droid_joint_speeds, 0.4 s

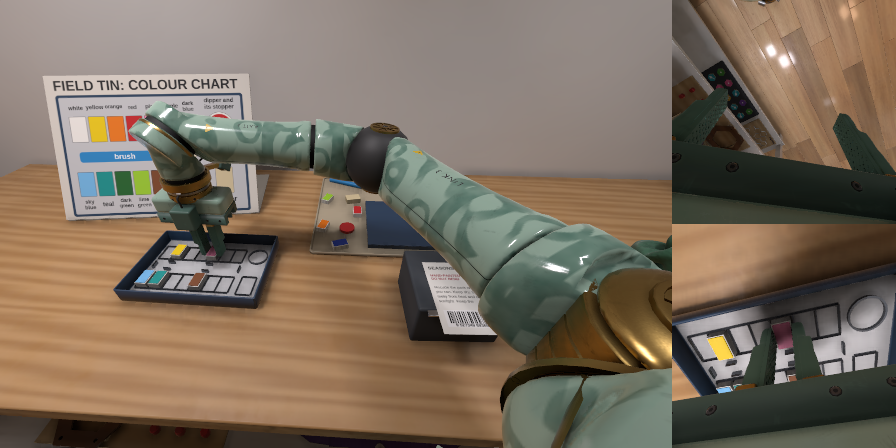R joints 110 28 -85 75 -131 117 58, 646 -176 24, 1 -1 -100, -77 -63 0, 18. L joints 149 82 -102 144 163 -128 110, 338 308 105, -2 0 -100, 0 100 0, 110. Torso joints 145. Base. Head -46 37. Camera 222 -62 367, 55 -57 -61, -72 -69 0

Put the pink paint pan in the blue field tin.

[-0.03, 0.00, 0.00, -0.01, 0.00, -0.03, 0.01, 1.00, 0.00, -0.01, 0.00, -0.01, -0.01, 0.00, 0.00, 0.00, -0.001, 0.000, 0.000, 0.000, 0.00, 0.00]
